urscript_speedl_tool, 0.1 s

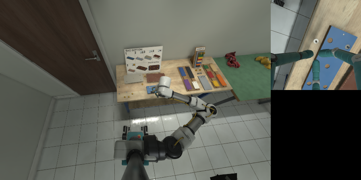R 203 836 376, 0 98 18, 1 -18 98, 12, tips 0 -12 199, 11 6 200, -11 7 200. Base. Camera 1781, 0 90 44, 100 0 0

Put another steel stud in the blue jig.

speedl(in_tool([0.020, 0.005, 0.108, 0.26, 0.00, 0.00]), a=5)
rq_move(237)
set_thumb([0.000, 0.000, 0.000])
set_index([0.000, 0.000, 0.000])
set_middle([0.000, 0.000, 0.000])
set_base([0.000, 0.000, 0.00])
